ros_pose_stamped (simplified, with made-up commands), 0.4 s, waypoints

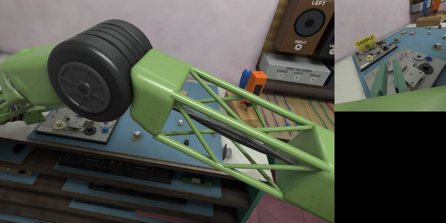R 1039 131 102, -10 -96 -25, -99 11 0, 15. Base. Camera 437 417 556, 44 -65 -62, -79 -61 8
pose: {position: {x: 1.0387, y: 0.1314, z: 0.1016}, orientation: {x: 0.530, y: -0.589, z: 0.408, w: 0.455}}
gripper: {position: 0.0148}
base: {forward: 0.0000, left: 0.0000, turn_left: 0.000}

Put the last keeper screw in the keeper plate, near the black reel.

pose: {position: {x: 1.0387, y: 0.1314, z: 0.1018}, orientation: {x: 0.530, y: -0.589, z: 0.408, w: 0.455}}
base: {forward: -0.0100, left: 0.0179, turn_left: -0.057}
